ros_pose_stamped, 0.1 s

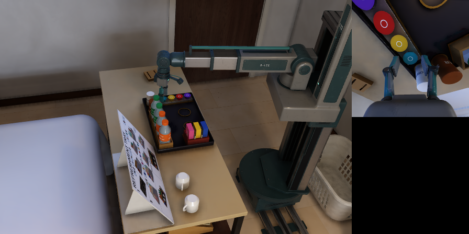R 725 13 54, 0 0 -100, 28 96 0, 54. Base. Camera 703 1532 1225, -3 -75 -66, -100 0 4
pose: {position: {x: 0.7254, y: 0.0130, z: 0.0535}, orientation: {x: -0.139, y: -0.990, z: 0.001, w: 0.001}}
gripper: {position: 0.0538}
base: {forward: 0.0000, left: 0.0000, turn_left: 0.000}

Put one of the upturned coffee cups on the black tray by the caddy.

pose: {position: {x: 0.7241, y: 0.0219, z: 0.1075}, orientation: {x: -0.144, y: -0.990, z: 0.001, w: 0.001}}
gripper: {position: 0.0776}
